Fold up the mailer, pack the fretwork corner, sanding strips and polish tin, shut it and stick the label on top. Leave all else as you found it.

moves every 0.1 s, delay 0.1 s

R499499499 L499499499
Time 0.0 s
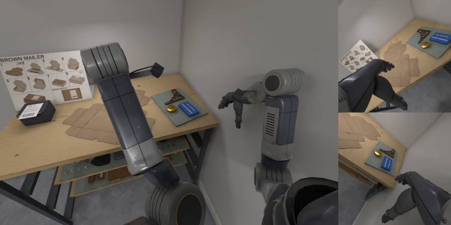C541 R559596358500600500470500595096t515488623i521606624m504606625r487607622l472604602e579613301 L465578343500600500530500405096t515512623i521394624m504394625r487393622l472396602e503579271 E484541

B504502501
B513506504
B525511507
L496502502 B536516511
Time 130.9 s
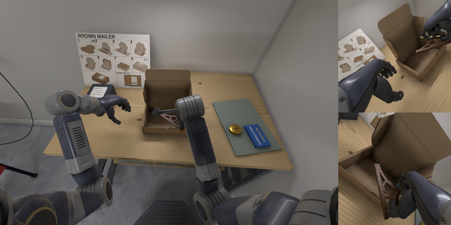C552 R509632343508600497492504600022t516521607i517570608m506545563r490542556l478542551e534628263 L449624341523597501460510409053t515487625i521419626m504419625r488419622l472416609e442629266 E500552

R472503526500504500500
R482503529
R492501519
hold
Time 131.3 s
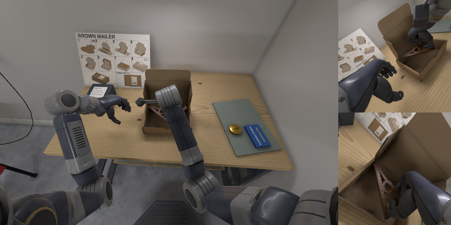C552 R498633353508600496497504600022t516521607i517570608m506545563r490542556l478542551e526623270 L449624341523597501460510409053t515487625i521419626m504419625r488419622l472416609e443629265 E500552

R502499499
hold
hold
hold
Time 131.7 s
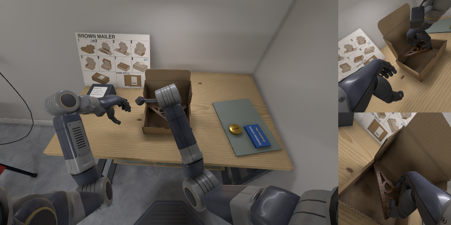C552 R498633354507600496497504600022t516521607i517570608m506545563r490542556l478542551e526622271 L449624341523597501460510409053t515487625i521419626m504419625r488419622l472416609e442629266 E500552

R502500499
hold
R502499499
hold
hold
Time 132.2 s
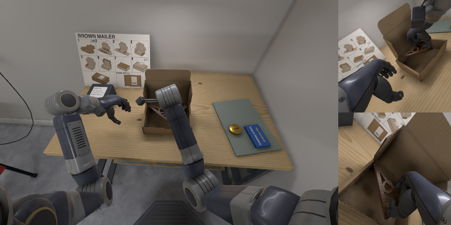C552 R498633354507600496497504600022t516521607i517570608m506545563r490542556l478542551e526623271 L449624341523597500460510409053t515487625i521419626m504419625r488419622l472416609e442629266 E500552

hold
R501510503500501500500
R501522506500502500500
R501529505501502500500
R501532501
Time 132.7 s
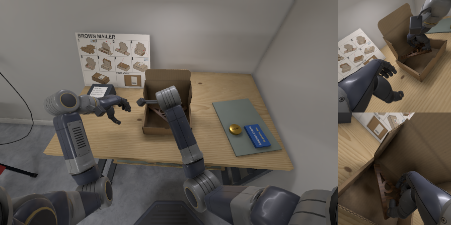C552 R498638355507600496499504600022t516521607i517570608m506545563r490542556l478542551e527623270 L449624341523597501460510409053t515487625i521419626m504419625r488419622l472416609e442629266 E500552

R501531499
R500527498
R501518499
R501510499
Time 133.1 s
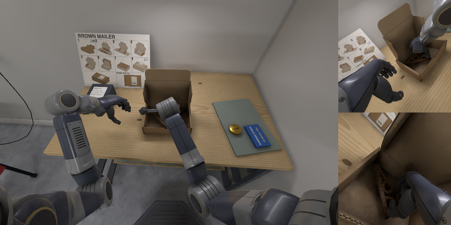C552 R498651356508600497499503600022t516521607i517570608m506545563r490542556l478542551e530626267 L449624341523597501460510409053t515487625i521419626m504419625r488419622l472416609e442629266 E500552

R501507499
R500506499
hold
hold
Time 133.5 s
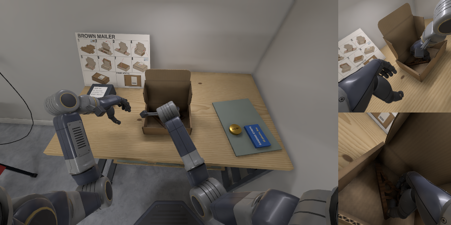C552 R498655356507600497499503600022t516521607i517570608m506545563r490542556l478542551e531627266 L449624341523597501460510409053t515487625i521419626m504419625r488419622l472416609e442629266 E500552

hold
Rt499505498i501494498
R501500499t500501500i500499500
Rt500498500i500502500
Rt500497500i500503500
Rt498496500i499504500
Rt498496501i499506500m500499503r500499502l500499501
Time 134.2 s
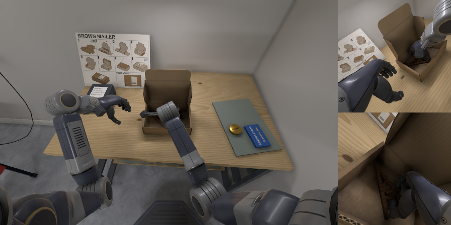C552 R498655356507600497499503600025t516519607i517572608m506545563r490542556l478542551e531627266 L449624341523597500460510409053t515487625i521419626m504419625r488419622l472416609e442629266 E500552

Rt498496500i499506500m500499506r501497503l501497503
Rt499498500m500500506r500499506l500499504
Rt502500499i500503500m500500506r500500504l501499503
R501499499m500500505r500499503l500501504
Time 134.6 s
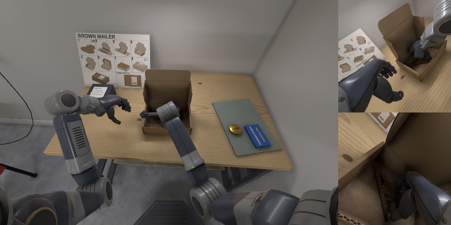C552 R498655356507600497499503600031t514515607i516577607m506544569r490540561l478540554e531627266 L449624341523597501460510409053t515487625i521419626m504419625r488419622l472416609e442629266 E500552

R501492499t502502499r500500502
R501480499m500500502r500500502l500500503
R500468499i500499500r500500502
R500460498i500498500r500500502
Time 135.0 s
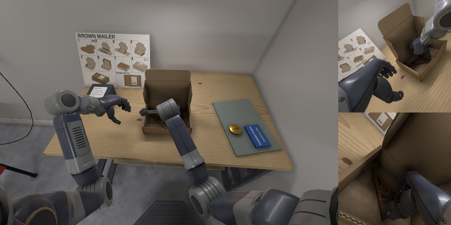C552 R498650356507600497499503600029t516517606i516579608m506544574r490540564l478540558e531626266 L449624341523597500460510409053t515487625i521419626m504419625r488419622l472416609e442629265 E500552

R503460491
R508467480r500501501l501499501
R512474470e500504490
R514479463
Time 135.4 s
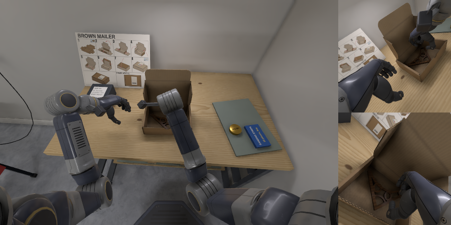C552 R501634350507600497499503600028t516517606i516577608m506544574r490540566l479539559e528624268 L449624341523597500460510409053t515487625i521419626m504419625r488419622l472416609e442629265 E500552

R523486468499505500500
R538494483500513500500
R549499493500518500500
R552501496500520501500
